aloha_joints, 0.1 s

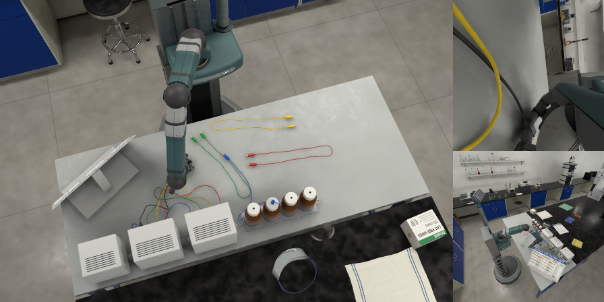R joints 27 65 81 83 130, 419 -163 0, -11 57 -81, -98 -19 0, 3, tips 17 34 105, 18 60 107, 7 44 65. Torso joints 661. Base. Camera 1263 -242 1943, -39 12 -91, 34 94 -3
[0.467, 1.138, 1.418, 1.452, 2.267, 0.03, 0.017, 0.034, 0.105, 0.018, 0.060, 0.107, 0.007, 0.044, 0.065, 0.661, 0.000, 0.000, 0.000]

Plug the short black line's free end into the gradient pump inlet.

[0.470, 1.100, 1.440, 1.468, 2.254, 0.00, 0.019, 0.051, 0.096, 0.021, 0.044, 0.098, 0.007, 0.045, 0.063, 0.661, 0.000, 0.000, 0.000]
